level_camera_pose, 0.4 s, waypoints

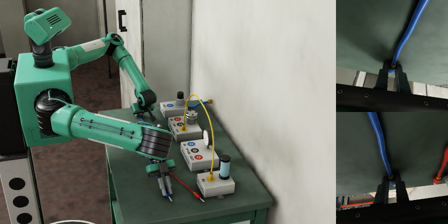R -5 1086 1326, 25 76 -60, 92 -1 38, 14. L -157 1087 1976, -27 76 59, -91 0 -41, 14. Base. Camera 1103, 0 48 88, 100 0 0
R499772581525576440592499538014 L461772744473576559409500459014 B500500500

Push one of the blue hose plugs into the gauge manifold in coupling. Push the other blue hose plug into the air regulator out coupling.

R499769582525578443594495534000 L461769744475578557411505455000
